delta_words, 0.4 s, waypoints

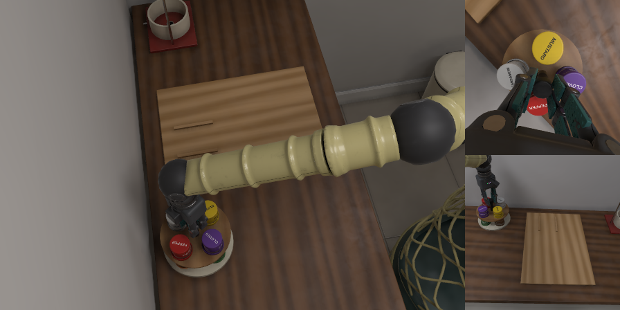R -159 1194 498, 0 100 1, 72 0 -69, 29. Base. Camera 1341, -4 87 50, 100 5 0

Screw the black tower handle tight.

R right 1 up 1 open 13 B500500500
